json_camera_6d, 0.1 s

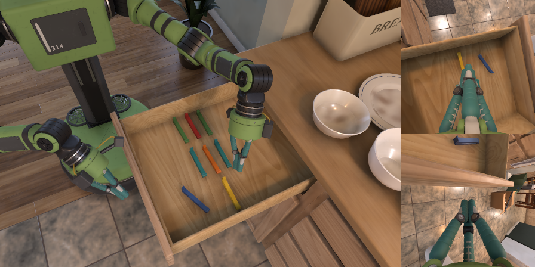R -205 160 780, 60 68 42, 69 -17 -71, 2. L 98 84 758, -11 91 41, -72 21 -66, 2. Camera 843, 5 -53 -85
{"right": {"position": [-0.205, 0.160, 0.780], "rotation": [0.410, -0.712, 0.571, 0.688, -0.170, -0.706], "gripper": 0.002}, "left": {"position": [0.098, 0.084, 0.758], "rotation": [0.689, 0.362, -0.628, -0.717, 0.214, -0.663], "gripper": 0.002}}

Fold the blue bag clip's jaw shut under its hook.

{"right": {"position": [-0.191, 0.160, 0.793], "rotation": [0.410, -0.710, 0.573, 0.695, -0.164, -0.700], "gripper": 0.000}, "left": {"position": [0.099, 0.081, 0.757], "rotation": [0.689, 0.363, -0.627, -0.717, 0.215, -0.663], "gripper": 0.000}}
